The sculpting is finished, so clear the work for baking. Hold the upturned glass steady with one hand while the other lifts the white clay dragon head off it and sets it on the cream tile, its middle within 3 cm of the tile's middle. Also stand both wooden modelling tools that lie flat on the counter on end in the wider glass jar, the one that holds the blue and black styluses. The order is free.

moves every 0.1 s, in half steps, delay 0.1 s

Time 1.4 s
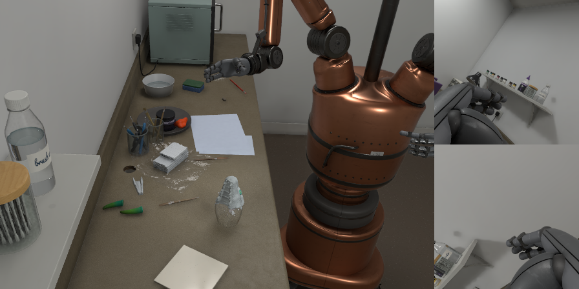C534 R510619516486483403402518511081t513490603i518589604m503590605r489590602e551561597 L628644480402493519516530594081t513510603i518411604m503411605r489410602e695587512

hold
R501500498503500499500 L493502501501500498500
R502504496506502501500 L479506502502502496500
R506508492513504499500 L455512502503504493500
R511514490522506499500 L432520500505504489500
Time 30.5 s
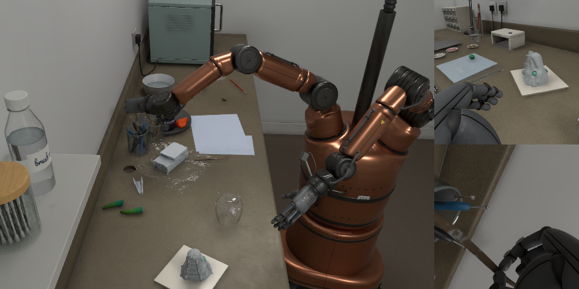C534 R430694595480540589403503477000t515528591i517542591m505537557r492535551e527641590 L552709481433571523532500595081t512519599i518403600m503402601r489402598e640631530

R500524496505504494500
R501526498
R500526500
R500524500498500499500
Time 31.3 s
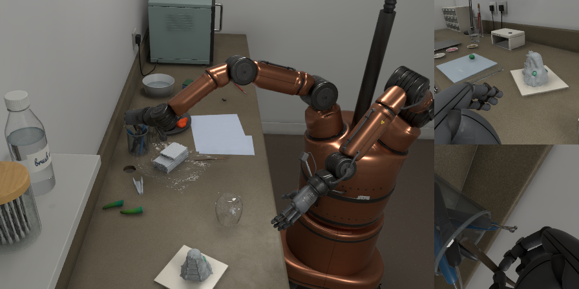C534 R430705594485539591402509480000t515528591i517542591m505537557r492535551e524649588 L552709481433571523532500595081t512519599i518403600m503402601r489402598e640631530

R500522500494498495500
R500520500494498495500
R500516500495500498500
R500512500496500498500
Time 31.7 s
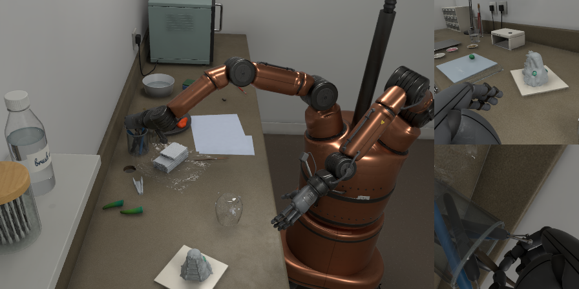C534 R430710594486544589403511479000t515529591i516543592m505537557r492535551e523651588 L552709481433571523532500595081t512519599i518403600m503402601r489402598e640631530

R500506500
R502502501498500499500
hold
hold
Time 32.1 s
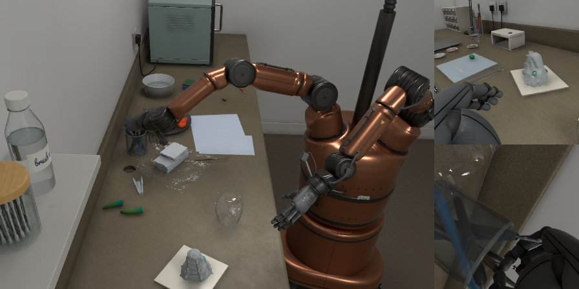C534 R430712594486546588403511479000t515529591i516543592m505537557r492535551e523652589 L552709481433571523532500595081t512519599i518403600m503402601r489402598e640631530

hold
Rt500502499i500499500
Rt500499500i500499500
Rt500498500i500502500
Rt500495500i500505500
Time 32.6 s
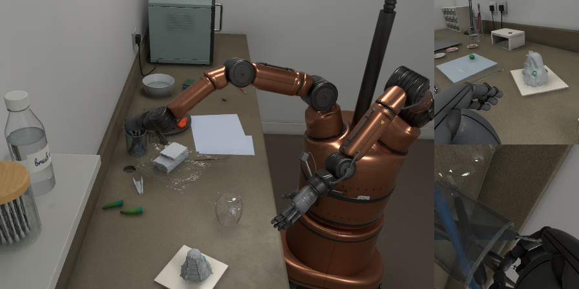C534 R430712594486546588403511479000t515528591i516543592m505537557r492535551e523651589 L552709481433571523532500595081t512519599i518403600m503402601r489402598e640631530

R500500500t500496500i499509500m500500501r500500501
Rt499500500i499508500m500499503r500499503
Ri499505500m500499504r500499504
Rm500500504
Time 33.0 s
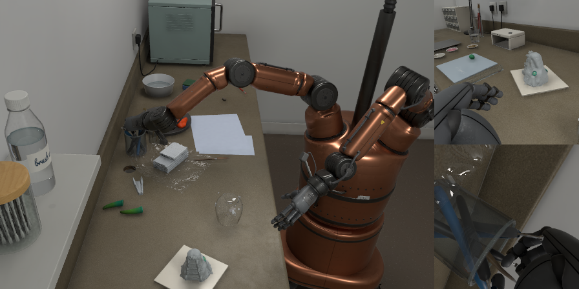C534 R430712594486546588403511479006t515525591i516550592m505537558r492534552e523652589 L552709481433571523532500595081t512519599i518403600m503402601r489402598e640631530

Rt500501499r500500502
Rm500500502
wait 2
R500490500
R500480500
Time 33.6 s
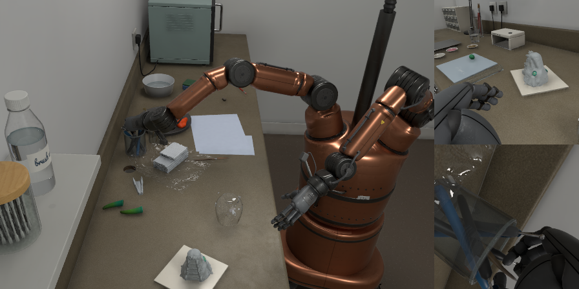C534 R430712594486546588403511479005t515527590i515552592m505536562r492534555e523651589 L552709481433571523532500595081t512519599i518403600m503402601r489402598e640631530

R501464498
R504454495500502500500t499494500i499506500
R513452495495506502500
R521456496490510508500
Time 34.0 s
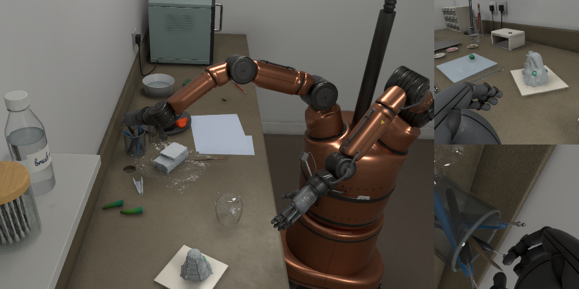C534 R431704593487546588403511480009t514524590i515555592m505536562r492534555e525646589 L552709481433571523532500595081t512519599i518403600m503402601r489402598e640631530

R534466498483516512500
R546474496478520514500
R551480494476522515500
R553486495475522517500
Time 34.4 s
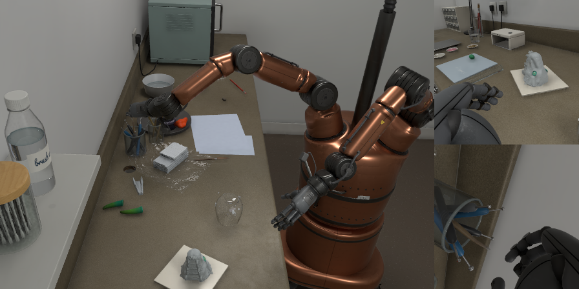C534 R438698592492555583401502489014t514521590i514558592m505536562r492534555e528639591 L552709481433571523532500595081t512519599i518403600m503402601r489402598e640631530

R555490494475522517500
R558490493475522517500
R560492494475524517500
R559496496475524517500
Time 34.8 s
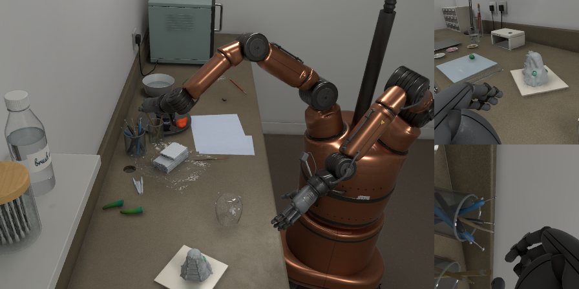C534 R451696591497571571401487509014t514521590i514558592m505536562r492534555e535627594 L552709481433571523532500595081t512519599i518403600m503402601r489402598e640631530

R559500496475522517500
R559502496477522516500
R562504495476524515500
R560506494475524517500
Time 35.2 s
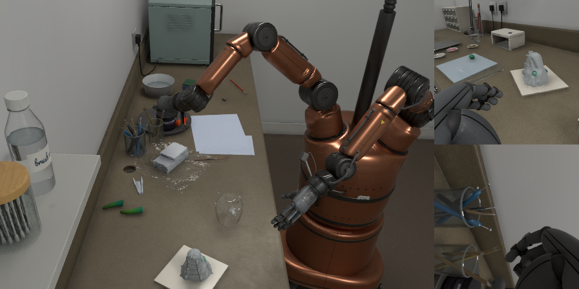C534 R464697589498582557407478528014t514521590i514558592m505536562r492534555e541619596 L552709481433571523532500595081t512519599i518403600m503402601r489402598e640631530

R560508494475522517500
R562510495475522517500
R562514495475522517500
R561516497476524515500
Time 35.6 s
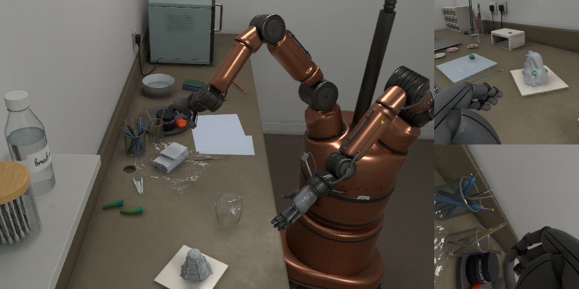C534 R475699588496590543415474545014t514521590i514558592m505536562r492534555e545615597 L552709481433571523532500595081t512519599i518403600m503402601r489402598e640631530

R561518497476524515500
R560520494475522517500
R558524493475522517500
R556526497475524517500
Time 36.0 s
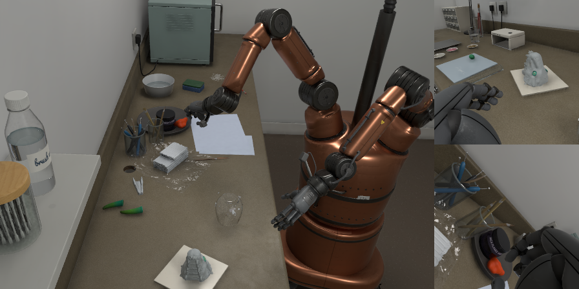C534 R490703586489596525428475565014t514521590i514558592m505536562r492534555e551610599 L552709481433571523532500595081t512519599i518403600m503402601r489402598e640631530

R556530497475524517500e506494507
R554532496475524517500
R552534497475522517500
R550536496475522517500
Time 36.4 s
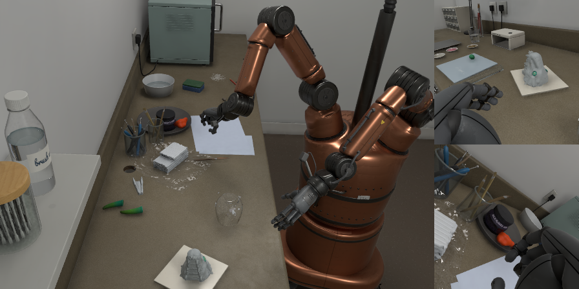C534 R501710585480598509444481581014t514521590i514558592m505536562r492534555e552610600 L552709481433571523532500595081t512519599i518403600m503402601r489402598e640631530

R547540497476522515500
R546542496476522515500
R541542497477522516500
R536540499477520516500
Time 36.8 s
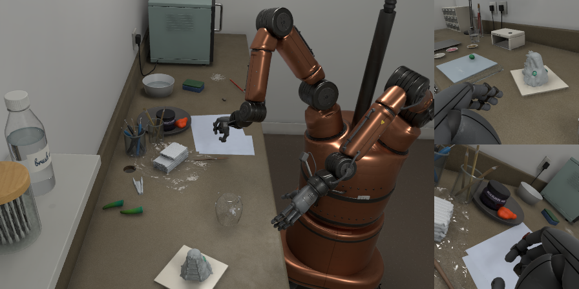C534 R511719584469595496459491591014t514521590i514558592m505536562r492534555e549612597 L552709481433571523532500595081t512519599i518403600m503402601r489402598e640631530

R527532499482516511500
R516520498488510508500
R507510499
R502502501499502502500
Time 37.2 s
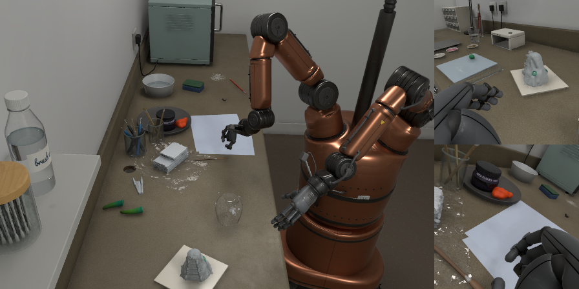C534 R515724583461592489469498595014t514521590i514558592m505536562r492534555e546615595 L552709481433571523532500595081t512519599i518403600m503402601r489402598e640631530

hold
hold
R498508499502500495500
R494520499503500488500
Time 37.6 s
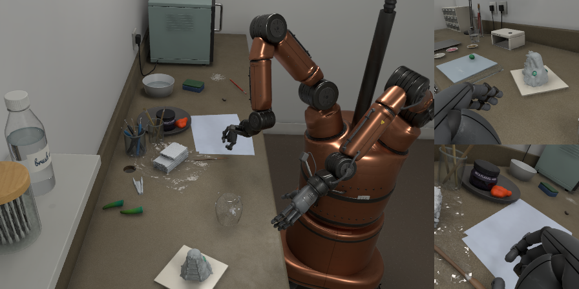C534 R516725583460591489470498595014t514521590i514558592m505536562r492534555e545615595 L552709481433571523532500595081t512519599i518403600m503402601r489402598e640631530

R487538499506498483500
R486550498508496477500
R486550496507498479500e463540494
R490542498506498483500
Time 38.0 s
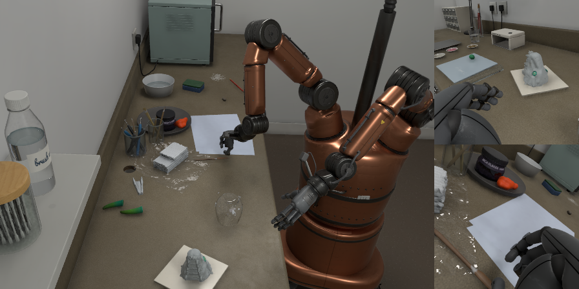C534 R514732583472596493468498595014t514521590i514558592m505536562r492534555e540620593 L552709481433571523532500595081t512519599i518403600m503402601r489402598e640631530

R494532499
R498522499
R500514500
R500508500
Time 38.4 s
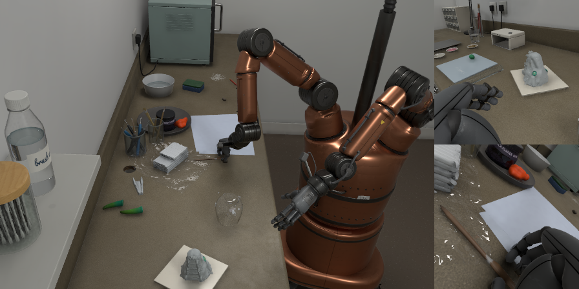C534 R513740583479598495467498594013t514521590i514558592m505536562r492534555e535627592 L552709481433571523532500595081t512519599i518403600m503402601r489402598e640631530

hold
hold
R500504500501500498500t501499501
Rt501504501i501495500
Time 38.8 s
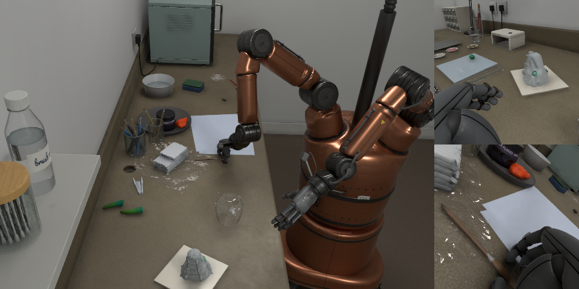C534 R513740583479598495467498594013t514521589i514558591m505536562r492534555e535627592 L552709481433571523532500595081t512519599i518403600m503402601r489402598e640631530

R500502500
hold
Ri500495501
Rt500502501
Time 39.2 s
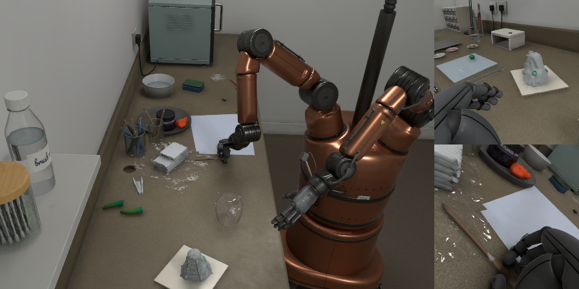C534 R513740582480598495467498594008t515524590i515553591m505536562r492534555e535627592 L552709481433571523532500595081t512519599i518403600m503402601r489402598e640631530

Rt500502501i500495500
Rt500503501i501495500
Rt500503500i501495500
Rt500503500i501495500
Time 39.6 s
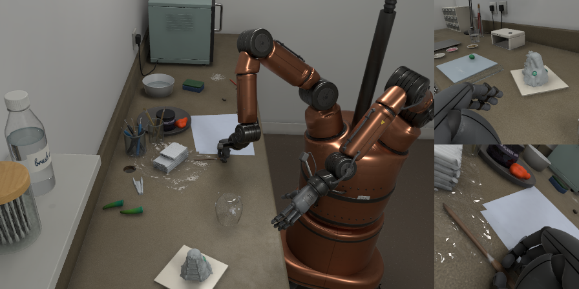C534 R513740583480598495467498594003t515527590i516548592m505536562r492534555e535627592 L552709481433571523532500595081t512519599i518403600m503402601r489402598e640631530

Rt499503500i500495499
Rt500500499i500498499
Rt500503499i500497498m500500498r500500498
Rm500500497
Rt500504499i501496498r500500497
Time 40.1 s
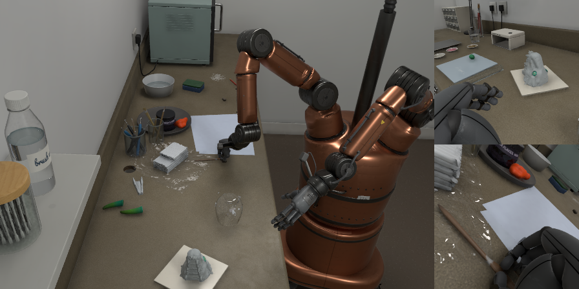C534 R512740583480598495467498594001t515527590i516545592m505536562r492534555e535627592 L552709481433571523532500595081t512519599i518403600m503402601r489402598e640631530

Rm500500497
hold
Rm500500497r500500498
hold
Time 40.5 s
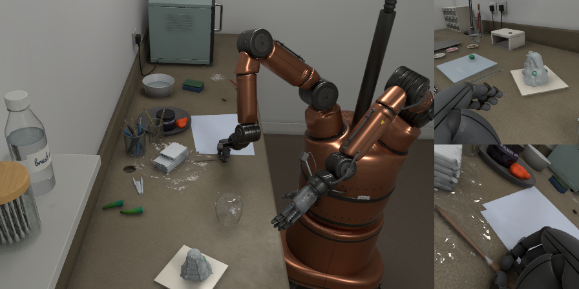C534 R513740583480598495467498594001t515527590i516545591m506536558r492534552e535627592 L552709481433571523532500595081t512519599i518403600m503402601r489402598e640631530

R502500501
R502498501m500500498r500501498
R500494500
R500488500t500503499i500497499m500501499
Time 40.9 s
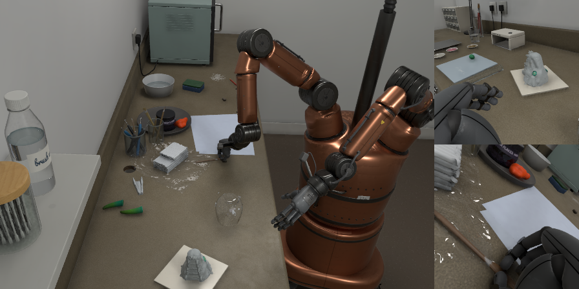C534 R513740583480598495467498594001t515527590i516545592m506536556r492534550e535626592 L552709481433571523532500595081t512519599i518403600m503402601r489402598e640631530

R500480500i500498499
R500474500m500500501r500500501
R502470501m500500502
R502466501
